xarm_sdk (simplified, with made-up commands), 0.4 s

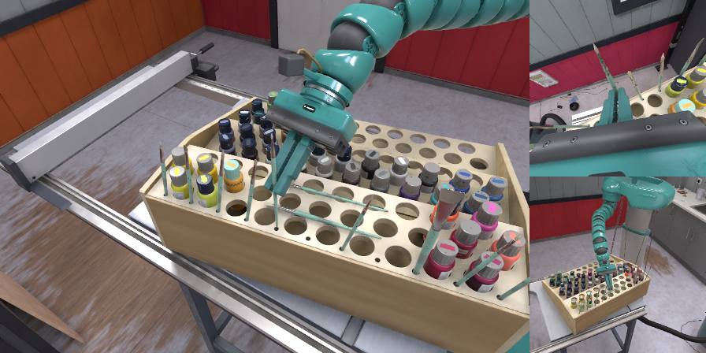R 840 286 252, 49 64 -59, 79 -61 0, 4. Camera 827 628 609, 6 -71 -70, -100 -3 -6
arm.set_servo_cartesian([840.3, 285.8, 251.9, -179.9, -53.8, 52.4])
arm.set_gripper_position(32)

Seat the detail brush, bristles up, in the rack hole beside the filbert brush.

arm.set_servo_cartesian([841.6, 284.5, 245.7, -179.9, -53.8, 52.4])
arm.set_gripper_position(2)
